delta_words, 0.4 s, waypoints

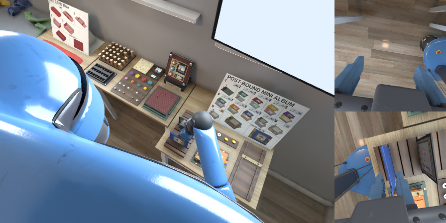R 74 739 272, -22 97 14, 57 1 82, 23. L -467 738 502, 0 100 0, 84 0 -54, 94. Base. Camera 938, 0 88 47, 100 0 0

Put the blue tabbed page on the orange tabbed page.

R left 16 down 48 away 7 tipaway 1 ccw 3 L right 0 B500500500
